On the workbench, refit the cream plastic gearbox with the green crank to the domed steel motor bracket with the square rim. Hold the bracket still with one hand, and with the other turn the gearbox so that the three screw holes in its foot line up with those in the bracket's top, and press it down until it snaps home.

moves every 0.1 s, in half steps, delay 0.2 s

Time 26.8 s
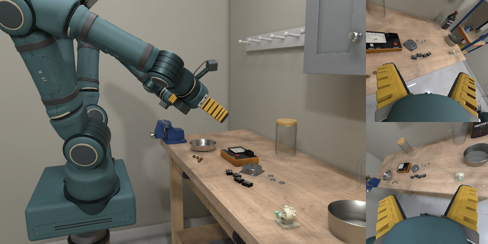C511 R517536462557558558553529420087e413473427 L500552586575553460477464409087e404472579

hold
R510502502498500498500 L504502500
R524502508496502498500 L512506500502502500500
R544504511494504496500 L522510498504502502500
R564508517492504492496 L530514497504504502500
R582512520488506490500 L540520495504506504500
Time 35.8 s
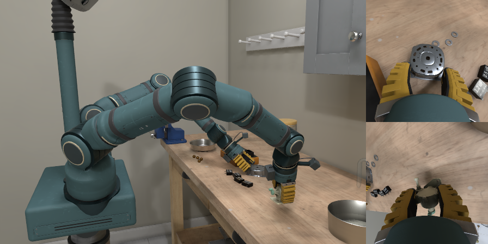C511 R574603479509592539511538408039e505521418 L568616572568567470460500408058e471530605

R504490606506512500500 L500518498
R504494606506512500500 L502516498500500502496
R504494606506512500500
R504494606506512500500
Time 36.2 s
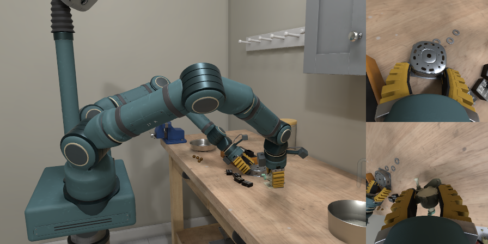C511 R574600502513590542503542409039e511519430 L568618573569566470460500408059e471533606

R502496604506512498500
R504498604506512498500e512496582 L500504498
R504500608506512498500e510500590
R504500610504514498500e506506590
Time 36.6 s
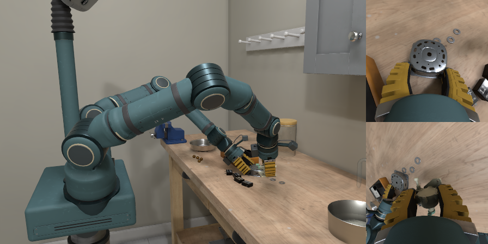C511 R575599525517588544495546411039e515520445 L568618573568567471460500408058e471533606

R502504608504518500500e502510594
R502506604502518500500e498510598 L500504498498500500496
R502510604500522498500e490512606 L500504498498500500508
R504514598500528498500 L500506498500500502510
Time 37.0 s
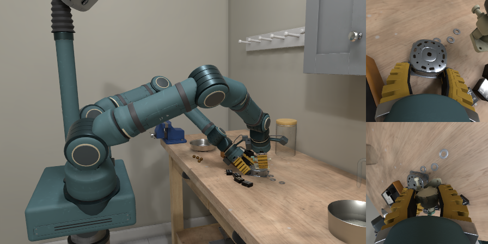C511 R575600545521587545487548413039e516521465 L568618573568567471460500408058e471533606

R503520570500530500500
R503520540500530500500
R502516514500522500500 L502500500500500500489
R500510504500514498500
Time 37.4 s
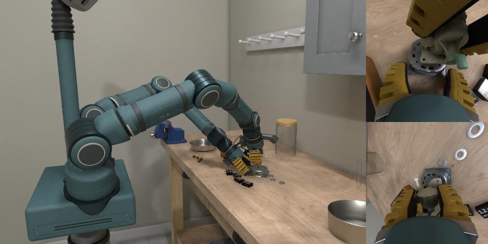C511 R576603566531587539468548418039e513524486 L568619572568567471460500408068e472533606

hold
R500502498500502500500
hold
hold
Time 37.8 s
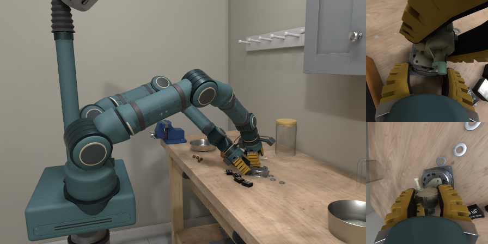C511 R576605567535586536461548422039e511524492 L568618572568567471460500408060e472533606

L500504500498500500497
hold
L500504500
hold
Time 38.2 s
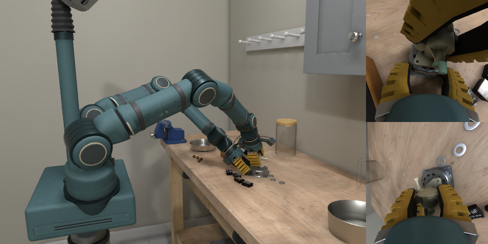C511 R576605567535587536461548422039e511524492 L568618572568567470460500408059e471533606

hold
R502500502 L500498500498500496500
R504502502 L500492500496500490500
R504502500498498502500 L502490500492500482500
R504502498496496502500 L502492500490500478500
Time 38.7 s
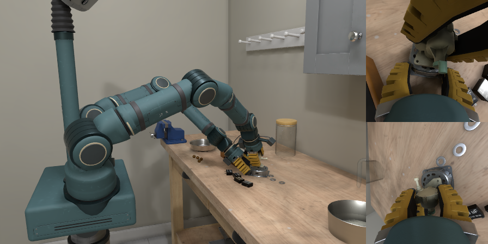C511 R576605567535587536461548422039e511524492 L568618572569566470460500408058e471534607

R504502500 L504496502492500482500
hold
L500500498500500498500
R500500498
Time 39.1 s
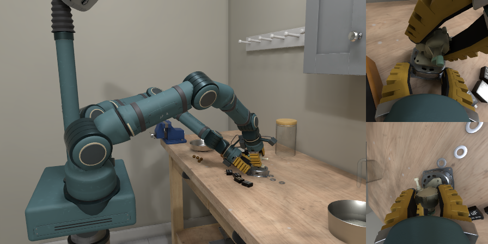C511 R577606567533587535462547420039e512526492 L568617572577555466460500408057e464547617

hold
hold
R500500500 L500504500500498498500
L500506498
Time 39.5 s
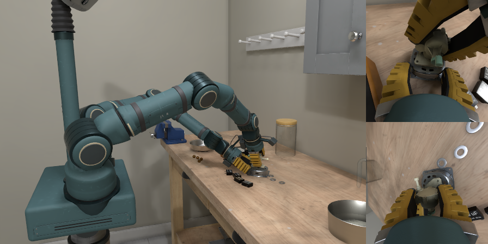C511 R577606567533587535462547420039e512526492 L568617572577554467460500408057e463548617

L500510500
L500512500
hold
hold
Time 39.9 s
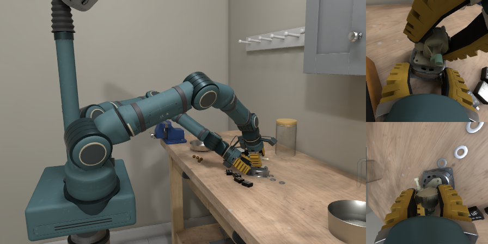C511 R577606567533587535462547420039e512526492 L568618572578553467461500408057e463550618

R502504500
R504506498
R504508498498500500500
R502508500
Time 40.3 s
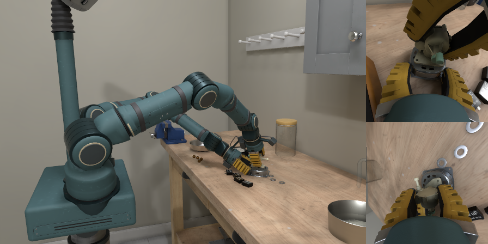C511 R577606567533587535462547420039e512526492 L568618572578553467461500408058e463551618

R500506500
R500506500
R502506500
R500508502
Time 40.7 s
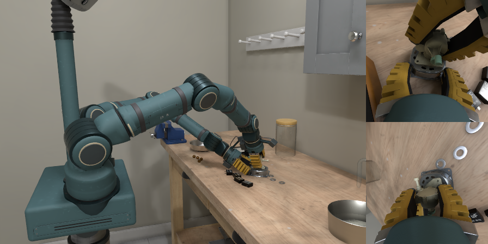C511 R577607567533588535462546420039e512527492 L568618572578553467461500408058e463551618

R502510502
R502516502
R502524502
R502528502
